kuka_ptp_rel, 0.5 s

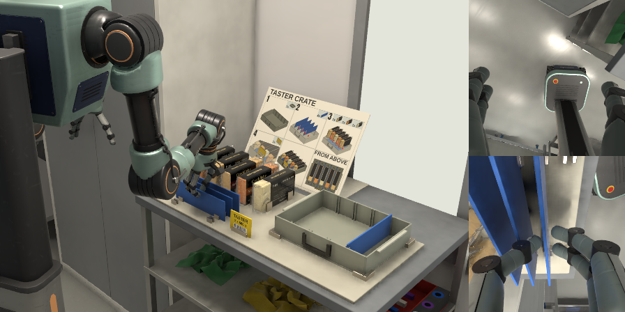R joints 1 2 98 15 -91 -155, 457 -198 79, 14 22 -97, -92 40 -4, 11, tips 0 -15 145, 12 13 146, -12 14 147. L joints 22 -4 88 -4 -110 90, 524 215 160, -1 0 -100, 0 -100 0, 126, tips 0 75 145, 12 -74 147, -12 -74 147. Torso joints 904. Base. Camera -911 -841 843, 86 33 -40, 36 -93 1

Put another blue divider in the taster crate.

R: PTP_REL {A1 -0.08, A2 0.00, A3 -0.42, A4 0.00, A5 0.50, A6 -0.13}
R: GRIP(1.9)
R: SET_thumb({thumb_x 0.0, thumb_y 4.2, thumb_z -0.3})
R: SET_index({index_x 0.0, index_y -4.1, index_z 0.0})
R: SET_middle({middle_x 0.0, middle_y -4.6, middle_z 0.0})
